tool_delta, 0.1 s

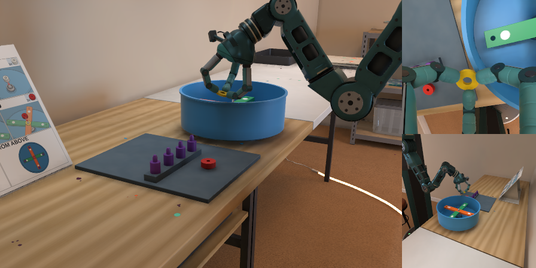R 55 231 1019, -29 95 9, 93 26 26, 25, tips 0 -22 136, 17 10 136, -18 11 136. Base. Camera 370, 0 31 95, 100 -1 0

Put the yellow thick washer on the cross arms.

R534519501492498518485t500502498i496496497m504496497 B500500500
